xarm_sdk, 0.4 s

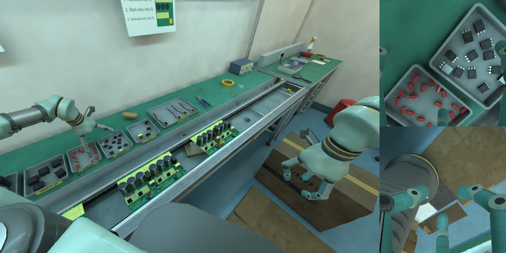R 412 -166 279, 1 0 -100, -14 -99 0, 45, tips 0 -31 146, 26 15 146, -27 15 147. L 390 684 135, 27 7 -96, 67 -73 14, 142, tips 0 82 147, 71 -41 147, -72 -41 147. Base. Head 22 42. Camera 98 73 681, 69 26 -68, 38 -93 3
right.set_servo_cartesian([412.2, -165.8, 279.2, 179.8, -0.3, -7.8])
right.set_gripper_position(270)
right.move_thumb(0.0, -30.6, 146.2)
right.move_index(26.3, 15.2, 146.4)
right.move_middle(-26.8, 15.2, 146.9)
left.set_servo_cartesian([390.1, 684.1, 134.9, 171.8, -13.8, 44.7])
left.set_gripper_position(850)
left.move_thumb(0.0, 82.3, 146.8)
left.move_index(70.9, -40.7, 147.0)
left.move_middle(-71.6, -41.4, 146.7)
base.move(0.0, 0.0, 0.0)
head.move(22.1, 42.1)

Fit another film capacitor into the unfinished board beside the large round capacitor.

right.set_servo_cartesian([412.3, -166.1, 279.2, 179.8, -0.3, -7.8])
right.set_gripper_position(269)
right.move_index(26.2, 15.0, 146.4)
right.move_middle(-27.0, 15.7, 147.0)
left.set_servo_cartesian([389.5, 684.3, 127.2, 171.9, -13.8, 44.9])
left.move_thumb(0.0, 81.7, 146.0)
left.move_index(70.9, -40.6, 147.0)
left.move_middle(-71.5, -41.4, 146.7)
base.move(0.0, -0.1, 0.0)
head.move(22.0, 42.1)
